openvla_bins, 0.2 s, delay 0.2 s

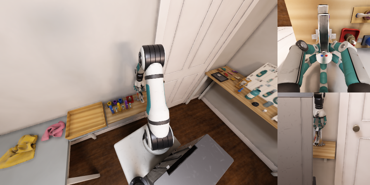R 6 -28 990, -1 62 78, -83 -44 35, 32, tips 0 -24 145, 24 -7 146, 15 18 145, -14 18 145, -21 -7 144. Camera 900, 0 -63 -78

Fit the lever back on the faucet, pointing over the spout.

129 128 129 128 128 128 54 128 128 128 130 128 128 128 130 128 127 129 128 126 128 128
